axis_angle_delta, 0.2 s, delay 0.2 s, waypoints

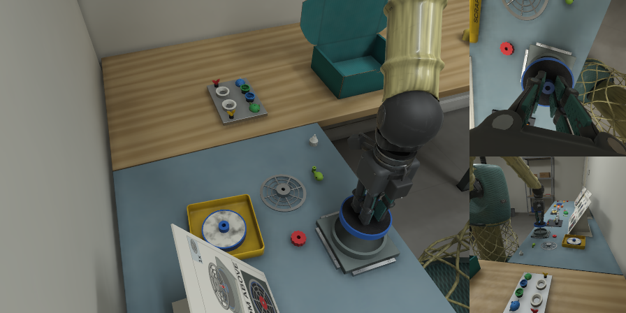R 559 9 121, 0 -1 -100, -96 -28 0, 19. Camera 806 409 696, 2 -69 -73, -100 0 -3

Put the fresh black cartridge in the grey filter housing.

position: -0.2 0.1 -1.3; rotation: 0.59 -0.16 0.79 0.5; gripper: 0.9
